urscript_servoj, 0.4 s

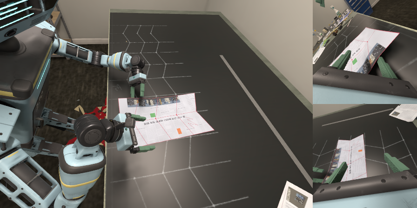R joints 66 41 -14 131 -139 96 32, 546 -278 241, 79 12 -60, 14 -99 -2, 110. L joints 70 21 -35 84 96 -79 -114, 538 33 84, -12 -88 -45, -58 43 -70, 80. Torso joints 391. Camera 499 -500 738, 17 57 -81, 98 -17 9
servoj([1.1549, 0.7231, -0.2380, 2.2840, -2.4341, 1.6688, 0.5598]) # right
rq_move(0) # right
servoj([1.2212, 0.3666, -0.6096, 1.4609, 1.6713, -1.3713, -1.9821]) # left
rq_move(70) # left
set_torso([0.391])

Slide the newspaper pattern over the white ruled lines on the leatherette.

servoj([1.3155, 0.6043, -0.5484, 2.0794, -2.4938, 1.6909, 0.6373]) # right
servoj([1.1894, 0.4687, -0.5494, 1.5722, 1.7347, -1.4196, -1.9427]) # left
